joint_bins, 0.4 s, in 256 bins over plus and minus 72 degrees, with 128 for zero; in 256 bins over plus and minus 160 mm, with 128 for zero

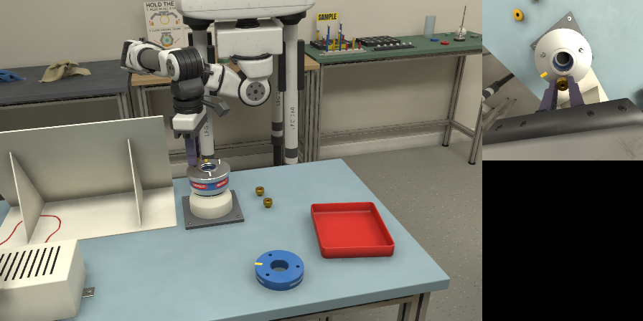R joints 85 110 -76 110 -67 96 -45, 633 -189 141, -1 0 -100, 96 -28 -1, 20. Torso joints 555. Base. Camera 1556 -156 588, -89 7 -45, 10 99 -4

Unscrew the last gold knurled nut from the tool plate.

126 120 132 128 123 135 47 21 129 128 128 128
